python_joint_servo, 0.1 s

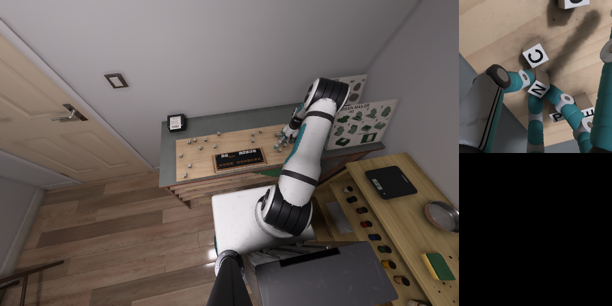R joints 34 60 86 0 34 -44, 548 -326 860, 0 0 -100, 98 18 0, 17, tips 0 -16 147, 109 -35 133, 10 14 147, -9 13 146, -112 -36 130. Torso joints 818. Base. Head -10 60. Camera 8 173 1748, 49 -9 -87, -17 -98 0
arm.servo_j([0.591, 1.055, 1.494, 0.006, 0.588, -0.776])
arm.gripper.move(0.017)
arm.move_thumb(0.000, -0.016, 0.147)
arm.move_index(0.109, -0.035, 0.133)
arm.move_middle(0.010, 0.014, 0.147)
arm.move_ring(-0.009, 0.013, 0.146)
arm.move_little(-0.112, -0.036, 0.130)
torso.move(0.818)
base.move(0.000, 0.000, 0.000)
head.move(-0.175, 1.046)

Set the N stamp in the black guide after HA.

arm.servo_j([0.591, 1.054, 1.494, 0.006, 0.589, -0.776])
arm.gripper.move(0.015)
arm.move_thumb(0.000, -0.016, 0.146)
arm.move_index(0.113, -0.036, 0.129)
arm.move_middle(0.009, 0.012, 0.146)
arm.move_ring(-0.008, 0.011, 0.146)
arm.move_little(-0.114, -0.037, 0.129)
head.move(-0.177, 1.046)
